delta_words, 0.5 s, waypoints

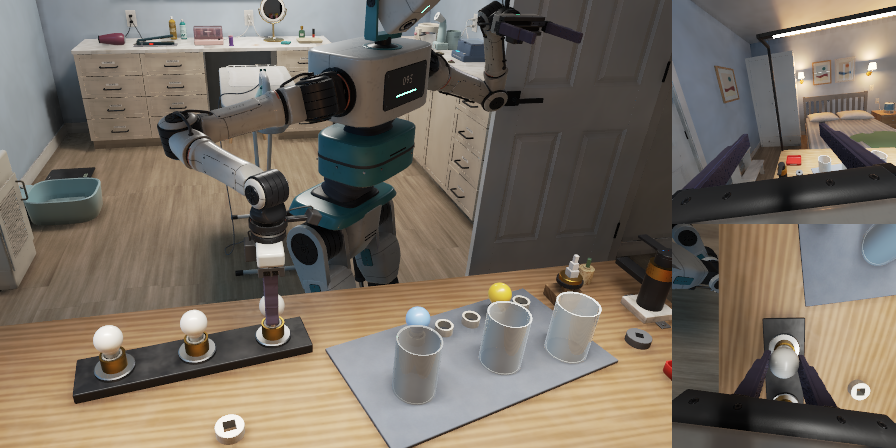R -115 644 835, -1 100 0, 17 0 -99, 48. L 526 199 1326, 35 7 -93, -93 -3 -35, 128. Base. Camera 735, 1 48 88, 100 -2 0

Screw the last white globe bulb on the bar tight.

R right 2 near 1 cw 63 close 5 L right 1 down 1 B500500500
